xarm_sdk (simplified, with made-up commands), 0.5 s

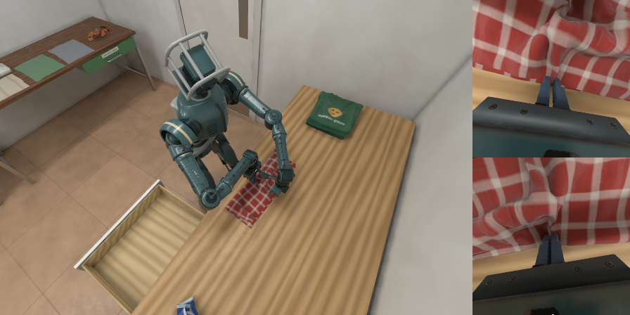R 370 -50 818, 13 0 -99, -5 -100 -1, 3. L 512 -56 817, -13 0 -99, 5 100 0, 8. Base. Camera 646 -590 1902, -34 46 -82, 84 55 -4
right.set_servo_cartesian([369.9, -50.1, 817.7, -179.6, -7.7, -3.0])
right.set_gripper_position(24)
left.set_servo_cartesian([511.9, -56.4, 817.3, -179.9, -7.5, 177.2])
left.set_gripper_position(59)
base.move(0.0, 0.0, 0.0)

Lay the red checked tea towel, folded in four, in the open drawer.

right.set_servo_cartesian([369.7, -49.3, 863.0, -179.6, -7.7, -3.0])
right.set_gripper_position(19)
left.set_servo_cartesian([512.1, -56.5, 862.5, -179.8, -7.5, 177.1])
left.set_gripper_position(60)
base.move(-0.1, 0.1, 0.0)
